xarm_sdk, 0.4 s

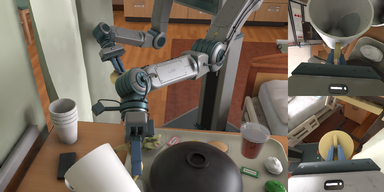R 487 -108 844, 1 73 -69, 100 -1 1, 11. L 874 531 1002, 47 67 -58, -28 -51 -81, 12. Camera 1139 899 1506, -51 -65 -56, -79 62 -1
right.set_servo_cartesian([487.2, -107.7, 844.3, 179.2, -46.7, 90.1])
right.set_gripper_position(82)
left.set_servo_cartesian([874.4, 531.4, 1002.1, -125.5, -3.0, -32.6])
left.set_gripper_position(91)

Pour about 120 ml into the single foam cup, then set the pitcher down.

right.set_servo_cartesian([486.9, -107.8, 844.5, 179.2, -46.7, 90.2])
right.set_gripper_position(3)
left.set_servo_cartesian([874.1, 531.0, 1003.4, -125.2, -3.4, -32.7])
left.set_gripper_position(0)
